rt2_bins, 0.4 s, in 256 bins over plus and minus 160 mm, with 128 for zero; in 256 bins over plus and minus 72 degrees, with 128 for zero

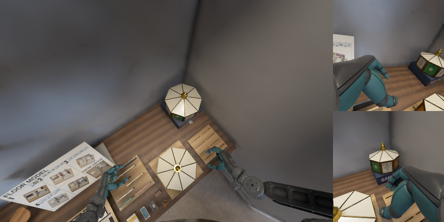R 214 -232 989, 11 58 -81, 98 -19 -1, 51, tips 15 14 124, 23 80 125, 6 80 125, -10 40 66. L 199 216 988, 27 -69 -67, -93 -36 0, 32, tips 15 -14 124, 15 -79 126, 6 -44 75, -10 -40 66. Base. Head -7 69. Camera 216 -7 1739, 36 -4 -93, -12 -99 0

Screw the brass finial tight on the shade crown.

1 128 128 128 128 128 128 119 128 128 128 128 128 128 128 128 128 128 128 128 128 128 128 128 128 128 169 128 128 128 128 128 128 128 128 128 128 128 128 128 128 128 128 128
